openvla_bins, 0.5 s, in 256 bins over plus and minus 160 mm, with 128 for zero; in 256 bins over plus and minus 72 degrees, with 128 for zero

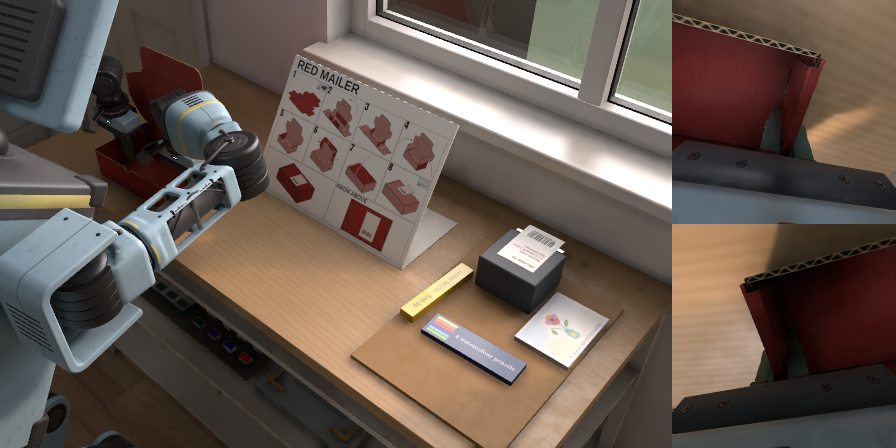R -315 -73 1642, 5 74 67, -78 -39 49, 9. L -487 -163 1747, 4 73 68, -78 -41 48, 9. Base. Camera 1009, 0 -77 -64

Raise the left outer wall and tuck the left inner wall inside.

128 128 128 128 128 128 19 128 129 129 128 128 128 19 128 128 128
